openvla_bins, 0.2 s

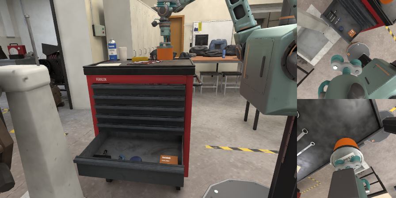R 99 -315 1026, 4 95 32, 85 13 -51, 0. L 65 -332 617, 0 91 42, 94 -14 30, 40. Camera 728, -3 -95 -32

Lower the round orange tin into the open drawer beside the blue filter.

113 141 95 128 133 130 0 128 128 128 128 128 128 255
